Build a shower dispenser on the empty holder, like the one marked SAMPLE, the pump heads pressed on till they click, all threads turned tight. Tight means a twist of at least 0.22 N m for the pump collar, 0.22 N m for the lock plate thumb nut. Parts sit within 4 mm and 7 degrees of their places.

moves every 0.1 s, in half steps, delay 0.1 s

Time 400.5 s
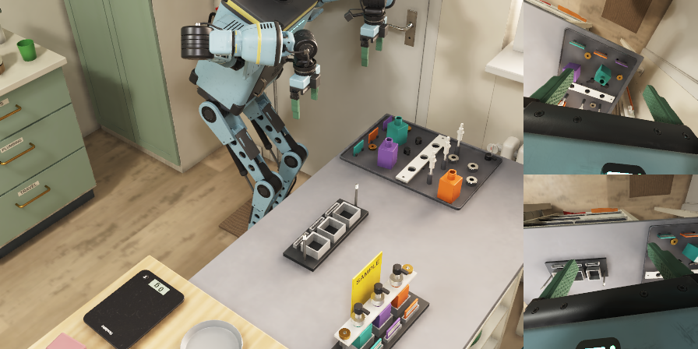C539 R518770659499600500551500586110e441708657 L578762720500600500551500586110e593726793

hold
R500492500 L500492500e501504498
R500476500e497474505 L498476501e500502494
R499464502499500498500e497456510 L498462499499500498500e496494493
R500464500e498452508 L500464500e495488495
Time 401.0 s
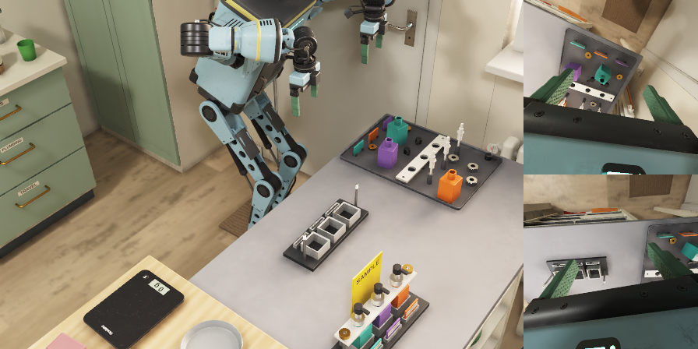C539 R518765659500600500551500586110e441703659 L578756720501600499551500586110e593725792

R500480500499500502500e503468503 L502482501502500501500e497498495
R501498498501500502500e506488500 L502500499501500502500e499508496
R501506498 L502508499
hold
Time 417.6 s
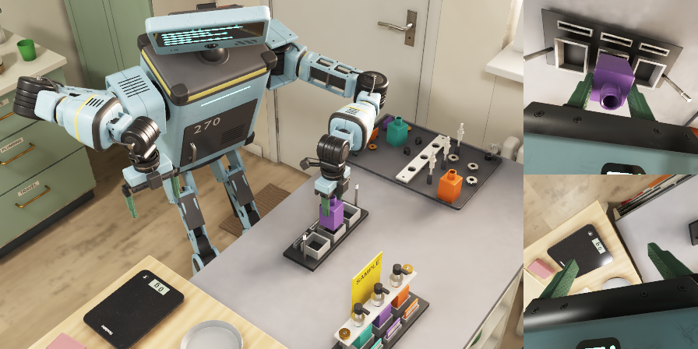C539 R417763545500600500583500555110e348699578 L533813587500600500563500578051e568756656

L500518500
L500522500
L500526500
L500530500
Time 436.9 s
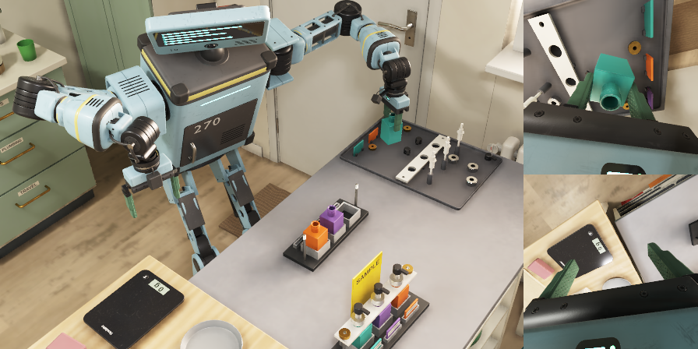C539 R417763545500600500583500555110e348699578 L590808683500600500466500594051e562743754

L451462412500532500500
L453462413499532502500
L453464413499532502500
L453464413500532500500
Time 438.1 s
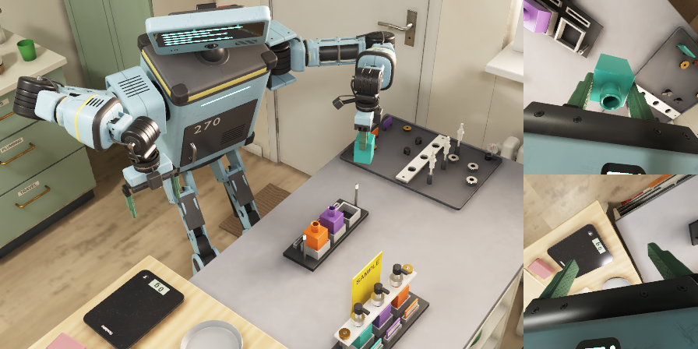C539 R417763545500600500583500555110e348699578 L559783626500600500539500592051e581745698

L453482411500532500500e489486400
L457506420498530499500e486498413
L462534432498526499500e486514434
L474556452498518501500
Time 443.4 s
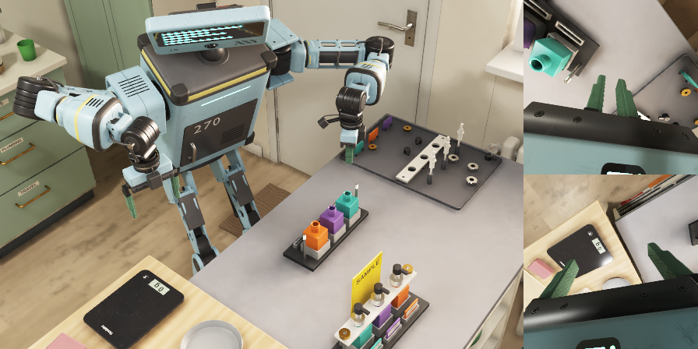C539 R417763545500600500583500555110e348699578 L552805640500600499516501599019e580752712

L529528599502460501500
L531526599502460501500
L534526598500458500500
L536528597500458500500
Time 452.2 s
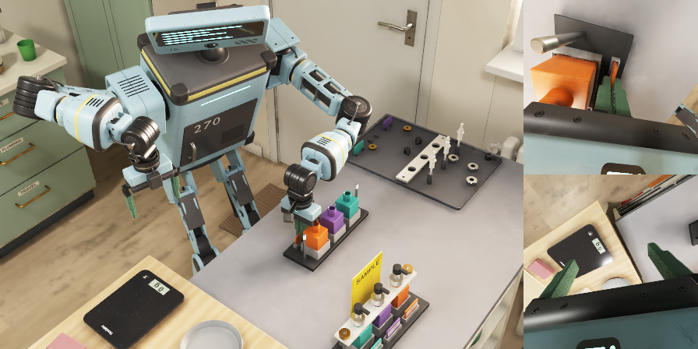C539 R417763545500600500583500555110e348699578 L511831580500600500423500563013e554769643

hold
L500496500
hold
hold
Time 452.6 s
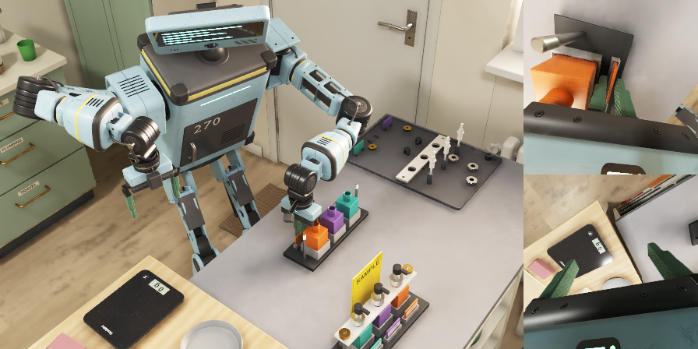C539 R417763545500600500583500555110e348699578 L511830580500600499423500563014e554769644

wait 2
L500488500
L501476502
L505468512
L512468526500500500504
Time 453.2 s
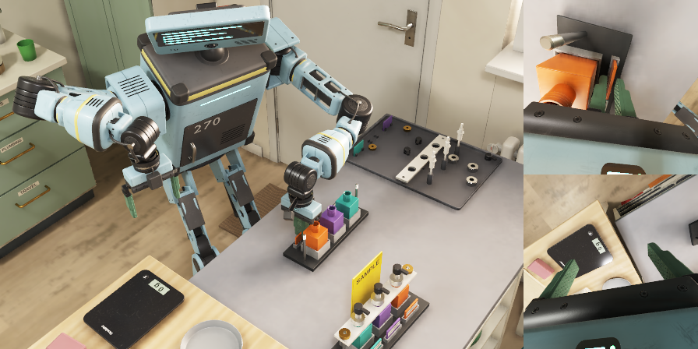C539 R417763545500600500583500555110e348699578 L511827580500600499423500563014e556767644

L522474549
L534484575
L540492591
L543498596
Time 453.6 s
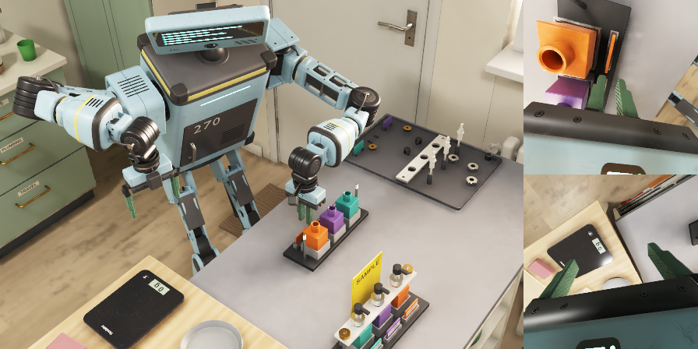C539 R417763545500600500583500555110e348699578 L515822590500600499423501563018e563765652

L544502599e549490588
L544502599502500499500
L545502597
L546504597
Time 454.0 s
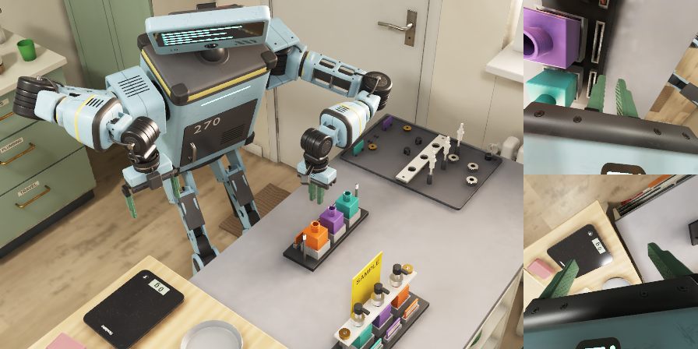C539 R417763545500600500583500555110e348699578 L526822614500600499423501564018e576763677

L549502596502500501500
L549502596
L551502596
L551502594
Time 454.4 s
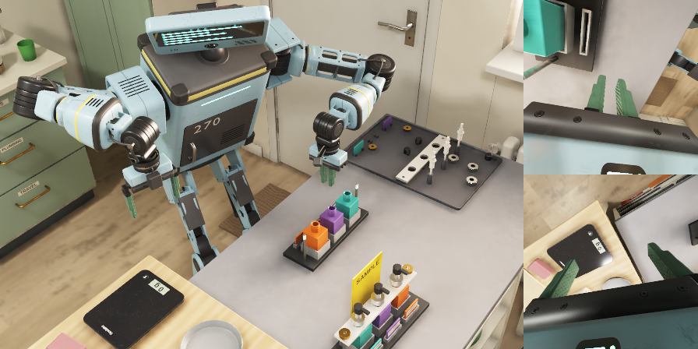C539 R417763545500600500583500555110e348699578 L537822635500600499423501564018e580760703

L552502593
L554502593
L556502592
L556502592
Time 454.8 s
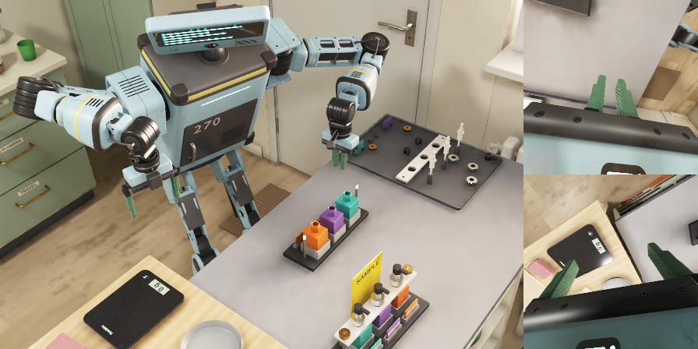C539 R417763545500600500583500555110e348699578 L548823656500600499423500564018e576752730

L556502592
L557502590
L559502590e442462584
L559502590e439470575
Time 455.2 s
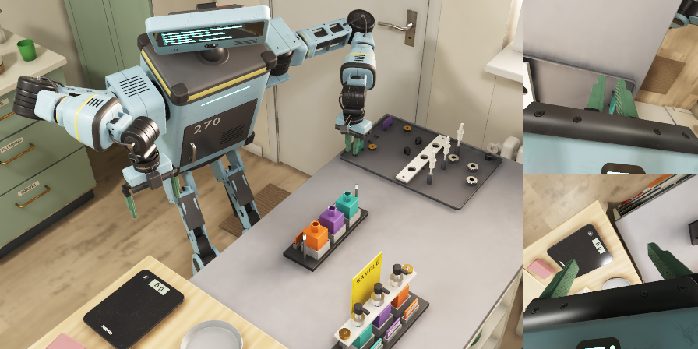C539 R417763545500600500583500555110e348699578 L561823676500600500423500564018e564743751

L559502588
L561504589502502499500
L564502587
L563502589e455480538
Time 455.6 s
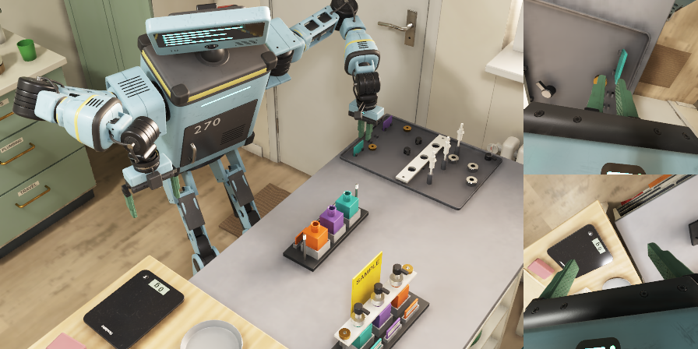C539 R417763545500600500583500555110e348699578 L572824693500600500423500564018e555738761

L564502587
L562502585
L556502579
L550500569e482498512
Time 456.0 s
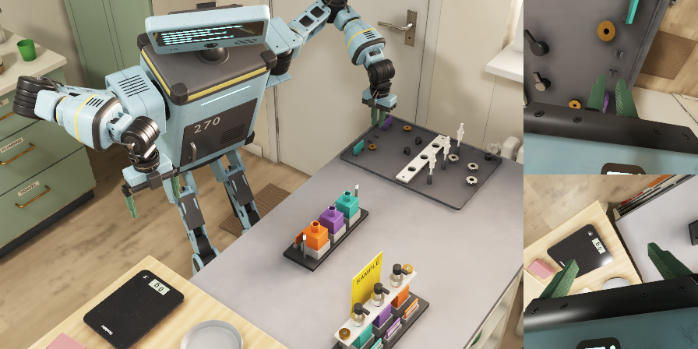C539 R417763545500600500583500555110e348699578 L588824714500600500423500564018e546733768

L540502550
L528502534
L517500523
L510500515
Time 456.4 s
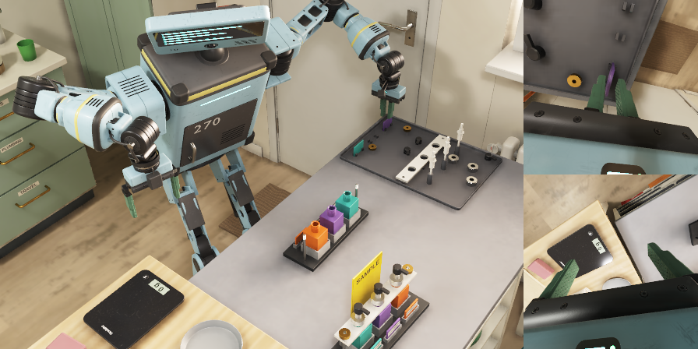C539 R417763545500600500583500555110e348699578 L595825724500600500423500564018e544733769

L508500508
L505500505
hold
hold
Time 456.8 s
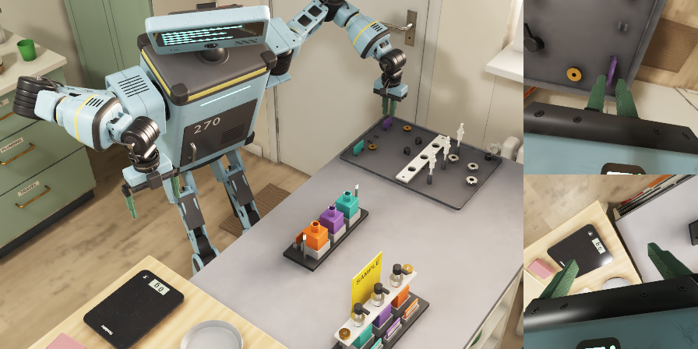C539 R417763545500600500583500555110e348699578 L597825726500600500423500564018e544733769

hold
L500508500
L500520500
L498532499
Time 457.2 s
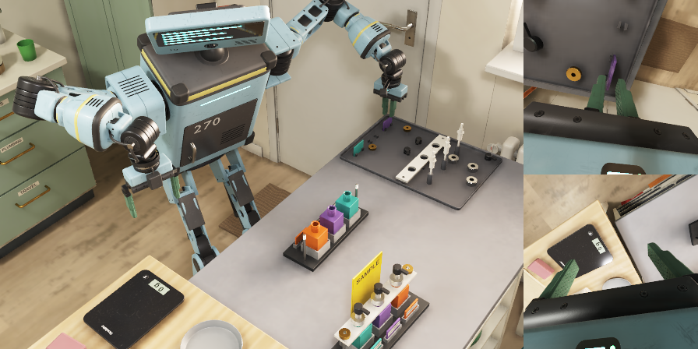C539 R417763545500600500583500555110e348699578 L597827726500600500423500564018e545734768

L498538499500502500500
L500532500e512512493
L500522500e504512499
L500510500e502504499
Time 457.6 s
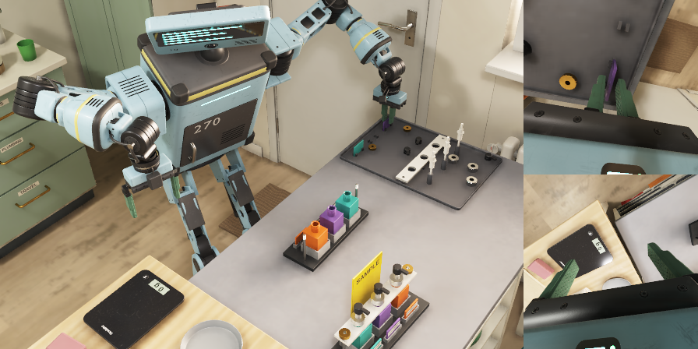C539 R417763545500600500583500555110e348699578 L597833726500600500424500565018e547736767

L500504500e500498500
hold
L500500500500500500482
hold
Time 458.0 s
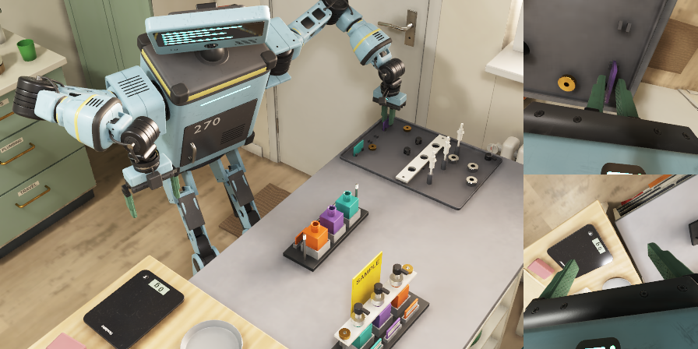C539 R417763545500600500583500555110e348699578 L597834726500600500424500565016e548736767

hold
hold
hold
hold
L500488500
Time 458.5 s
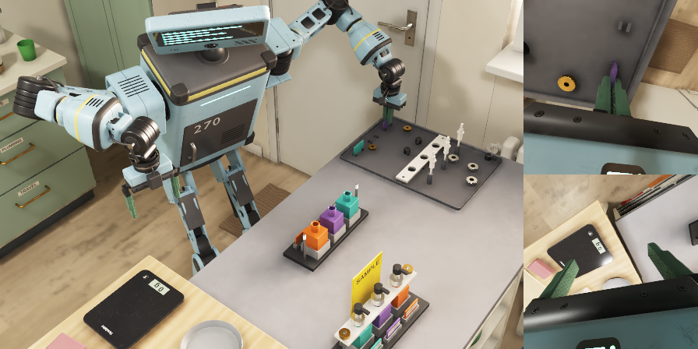C539 R417763545500600500583500555110e348699578 L597834726500600500424500565004e548736767

L499474498
L491466485
L482464468
L467470439
